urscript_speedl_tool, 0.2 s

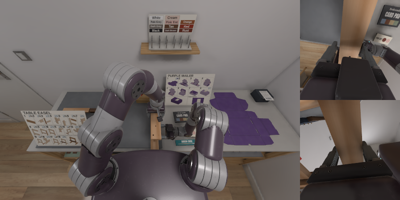R 38 780 308, -100 1 0, 0 0 -100, 70. L 35 650 366, 1 100 7, 100 -1 0, 78. Base. Head -1 53. Camera 921, 0 80 60, 100 0 0

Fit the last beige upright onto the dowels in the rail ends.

speedl(in_tool([-0.001, 0.002, 0.000, 0.00, 0.00, 0.00]), a=5) # right
rq_move(94) # right
speedl(in_tool([0.003, 0.000, -0.041, 0.00, 0.00, 0.00]), a=5) # left
rq_move(44) # left
set_base([0.000, 0.000, 0.00])
set_head([0.00, 0.00])
